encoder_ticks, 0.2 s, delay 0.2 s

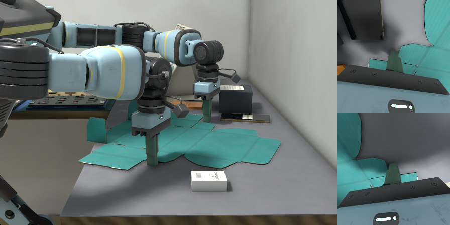R joints 120 26 -97 87 89 -83 74, 557 -116 12, 0 -1 -100, -21 -98 1, 0. L joints 116 34 -89 67 87 -86 21, 638 269 12, -1 1 -100, -21 -98 0, 0. Torso joints 339. Base. Camera 799 -1056 383, -20 95 -26, 98 21 0
3415,2339,950,3040,3060,1100,2889,0,3369,2430,1032,2808,3033,1064,2289,0,339,0,0,2048

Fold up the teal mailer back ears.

3416,2319,956,3027,3065,1096,2892,0,3372,2422,1036,2818,3034,1058,2304,0,339,0,0,2048
